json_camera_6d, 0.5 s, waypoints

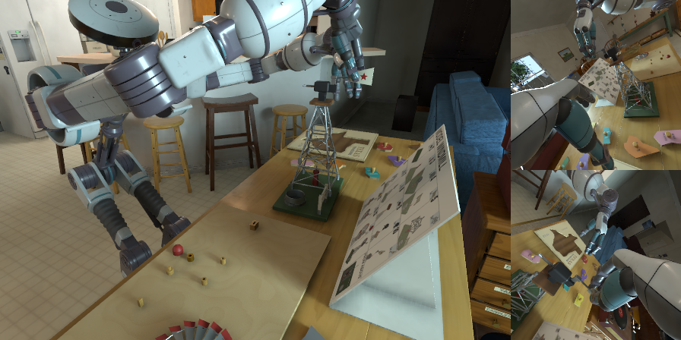R 267 -257 797, 35 89 29, 43 -42 80, 0, tips 21 49 153, 34 67 154, 9 67 154. L 323 -275 1090, 5 99 16, -12 -15 98, 119, tips 21 14 152, 30 -130 154, 6 -130 154. Camera 491, -2 -90 -44
{"right": {"position": [0.267, -0.257, 0.797], "rotation": [-0.835, 0.157, 0.527, 0.426, -0.422, 0.800], "gripper": 0.000, "thumb": [0.021, 0.049, 0.153], "index": [0.034, 0.067, 0.154], "middle": [0.009, 0.067, 0.154]}, "left": {"position": [0.323, -0.275, 1.090], "rotation": [-0.991, 0.069, -0.113, -0.123, -0.153, 0.980], "gripper": 0.119, "thumb": [0.021, 0.014, 0.152], "index": [0.030, -0.130, 0.154], "middle": [0.006, -0.130, 0.154]}}

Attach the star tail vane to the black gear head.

{"right": {"position": [0.267, -0.252, 0.800], "rotation": [-0.835, 0.157, 0.528, 0.427, -0.421, 0.800], "gripper": 0.000, "thumb": [0.022, 0.060, 0.149], "index": [0.033, 0.062, 0.153], "middle": [0.008, 0.063, 0.152]}, "left": {"position": [0.323, -0.276, 1.090], "rotation": [-0.991, 0.070, -0.113, -0.123, -0.153, 0.981], "gripper": 0.119, "thumb": [0.021, 0.014, 0.152], "index": [0.030, -0.130, 0.154], "middle": [0.006, -0.130, 0.154]}}
